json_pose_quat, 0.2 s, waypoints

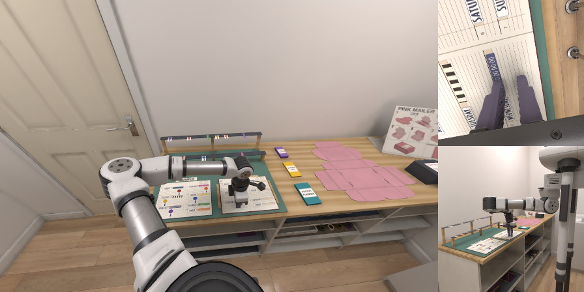R 600 -114 867, -3 -1 -100, -100 -2 3, 17. Base. Camera 254 -6 1477, 78 -5 -63, -7 -100 0
{"arm": {"position": [0.600, -0.114, 0.867], "rotation": [0.014, 0.713, -0.701, -0.009], "gripper": 0.017}, "base": [0.000, 0.000, 0.000]}

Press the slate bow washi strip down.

{"arm": {"position": [0.600, -0.129, 0.867], "rotation": [0.020, 0.712, -0.702, -0.007]}}
